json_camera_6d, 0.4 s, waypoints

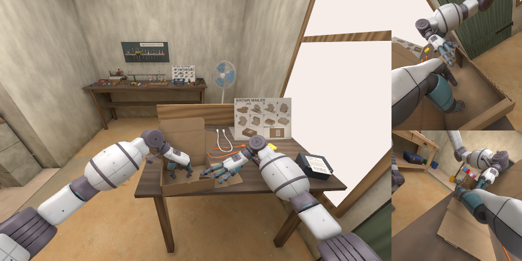R 156 264 745, -23 86 45, -94 -9 -32, 34, tips 72 128 91, 37 173 125, 5 193 120. L -74 229 721, 0 85 52, -100 5 -8, 31, tips 21 -22 154, 22 -93 154, 9 -54 85. Base. Head 0 31. Camera 1414, 0 -85 -52
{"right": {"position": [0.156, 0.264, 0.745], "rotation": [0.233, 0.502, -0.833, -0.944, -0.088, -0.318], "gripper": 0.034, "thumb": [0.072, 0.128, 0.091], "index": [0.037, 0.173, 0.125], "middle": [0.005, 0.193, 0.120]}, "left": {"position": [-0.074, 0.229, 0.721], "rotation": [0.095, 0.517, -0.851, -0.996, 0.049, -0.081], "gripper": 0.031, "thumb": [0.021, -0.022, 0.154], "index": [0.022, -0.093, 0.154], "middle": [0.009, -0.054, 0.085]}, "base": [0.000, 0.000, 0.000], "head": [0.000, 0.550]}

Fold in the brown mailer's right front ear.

{"right": {"position": [0.143, 0.276, 0.729], "rotation": [0.242, 0.501, -0.831, -0.942, -0.084, -0.325], "gripper": 0.034, "thumb": [0.072, 0.128, 0.091], "index": [0.039, 0.179, 0.116], "middle": [0.006, 0.190, 0.125]}, "left": {"position": [-0.075, 0.243, 0.729], "rotation": [0.095, 0.514, -0.853, -0.996, 0.046, -0.083], "gripper": 0.028, "thumb": [0.021, -0.024, 0.154], "index": [0.022, -0.092, 0.154], "middle": [0.009, -0.054, 0.090]}, "base": [0.000, 0.000, 0.000], "head": [0.000, 0.550]}
